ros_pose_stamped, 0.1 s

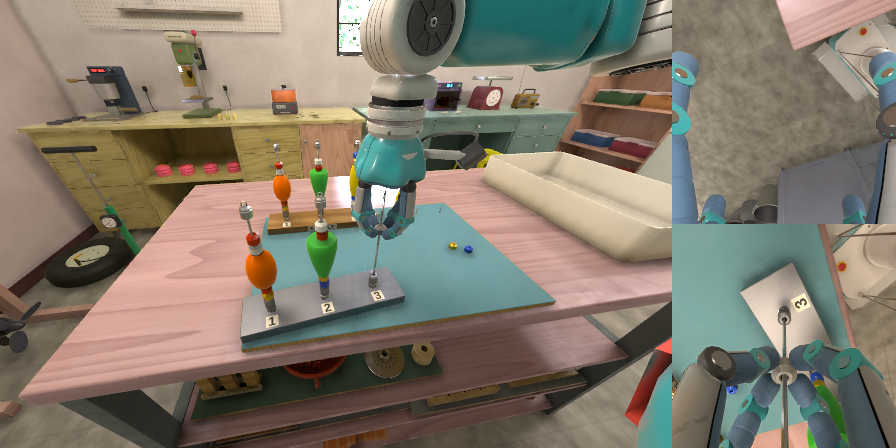R 341 -238 156, 0 0 -100, -2 100 0, 14, tips 0 -14 123, 14 0 123, 0 13 123, -13 0 123. L 476 258 403, 0 0 -100, 0 -100 0, 126, tips 0 73 123, 73 0 123, 0 -73 123, -73 0 123. Base. Head -32 34. Camera 151 -46 340, 70 -43 -57, -52 -85 0
right_pose: {position: {x: 0.3412, y: -0.2376, z: 0.1560}, orientation: {x: 0.010, y: -1.000, z: 0.001, w: 0.002}}
right_gripper: {position: 0.0138}
right_thumb: {thumb_x: 0.0000, thumb_y: -0.0137, thumb_z: 0.1232}
right_index: {index_x: 0.0138, index_y: 0.0000, index_z: 0.1233}
right_middle: {middle_x: 0.0000, middle_y: 0.0135, middle_z: 0.1233}
right_ring: {ring_x: -0.0131, ring_y: 0.0000, ring_z: 0.1234}
left_pose: {position: {x: 0.4758, y: 0.2581, z: 0.4035}, orientation: {x: -1.000, y: -0.001, z: 0.002, w: 0.000}}
left_gripper: {position: 0.1261}
left_thumb: {thumb_x: 0.0000, thumb_y: 0.0727, thumb_z: 0.1231}
left_index: {index_x: 0.0728, index_y: 0.0000, index_z: 0.1231}
left_middle: {middle_x: 0.0000, middle_y: -0.0728, middle_z: 0.1231}
left_ring: {ring_x: -0.0728, ring_y: 0.0000, ring_z: 0.1231}
base: {forward: 0.0000, left: 0.0000, turn_left: 0.000}
head: {pan: -0.551, tilt: 0.601}

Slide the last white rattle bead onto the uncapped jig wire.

right_pose: {position: {x: 0.3413, y: -0.2371, z: 0.1647}, orientation: {x: 0.010, y: -1.000, z: 0.001, w: 0.002}}
right_gripper: {position: 0.0167}
right_thumb: {thumb_x: 0.0000, thumb_y: -0.0157, thumb_z: 0.1232}
right_index: {index_x: 0.0168, index_y: 0.0000, index_z: 0.1233}
right_middle: {middle_x: 0.0000, middle_y: 0.0155, middle_z: 0.1233}
right_ring: {ring_x: -0.0151, ring_y: 0.0000, ring_z: 0.1234}
head: {pan: -0.549, tilt: 0.601}
